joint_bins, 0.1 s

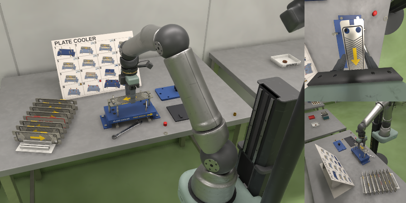R joints 52 27 -26 99 14 58 93, 197 -489 132, 0 0 -100, -6 100 0, 57. Torso joints 462. Camera 461 558 856, -27 -77 -57, -95 32 2

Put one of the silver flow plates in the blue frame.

133 127 135 127 124 129 97 108 128
